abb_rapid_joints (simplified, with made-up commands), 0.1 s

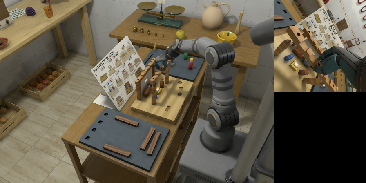R joints 42 14 0 105 34 30 -71, 454 -279 226, 0 -20 -98, 100 1 0, 17, tips 12 25 105, 18 55 105, 3 54 105. Torso joints 526. Base. Camera 36 748 1052, 37 -65 -67, -89 -46 -5
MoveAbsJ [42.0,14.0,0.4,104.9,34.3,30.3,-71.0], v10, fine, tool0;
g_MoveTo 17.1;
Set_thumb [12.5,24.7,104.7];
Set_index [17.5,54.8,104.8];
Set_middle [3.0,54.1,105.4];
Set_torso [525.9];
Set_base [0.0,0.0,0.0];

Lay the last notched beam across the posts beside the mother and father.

MoveAbsJ [42.1,14.1,0.7,105.6,34.8,29.4,-71.9], v50, fine, tool0;
g_MoveTo 2.3;
Set_thumb [12.5,28.4,104.0];
Set_index [17.5,53.4,104.5];
Set_middle [3.1,52.0,104.7];
Set_base [0.0,0.1,0.0];
